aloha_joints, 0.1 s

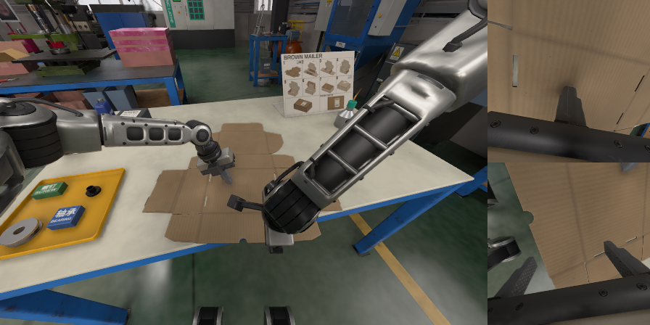R joints 118 10 -133 134 62 -56 40, 329 -66 54, 38 1 -92, 92 1 38, 110. L joints 90 25 -112 81 108 -52 48, 499 52 15, 1 -35 -94, 1 -94 35, 0. Torso joints 336. Base. Head 0 43. Camera 121 0 449, 73 0 -68, 0 -100 0
[1.569, 0.440, -1.957, 1.410, 1.881, -0.901, 0.846, 0.00, 2.065, 0.173, -2.318, 2.340, 1.085, -0.984, 0.692, 1.00, 0.336, 0.000, 0.000, 0.000, -0.001, 0.749]

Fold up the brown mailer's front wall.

[1.546, 0.428, -1.967, 1.388, 1.875, -0.891, 0.839, 0.01, 2.066, 0.177, -2.321, 2.329, 1.093, -0.975, 0.678, 1.00, 0.335, 0.000, 0.000, 0.000, 0.001, 0.748]
